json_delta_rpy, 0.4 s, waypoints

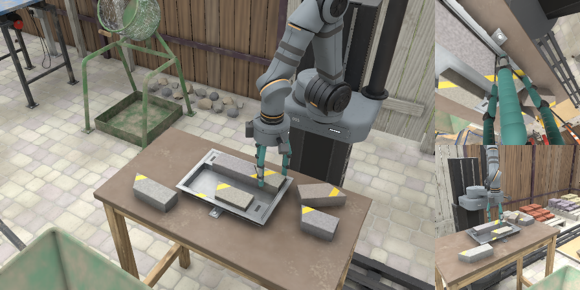R 379 -20 46, 0 1 -100, -100 2 0, 80. Camera 1208 308 853, -67 -41 -62, -51 86 -2

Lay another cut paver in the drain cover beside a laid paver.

{"arm": {"position": {"x": -0.1, "y": 0.1, "z": -1.6}, "grip": 0.75}}
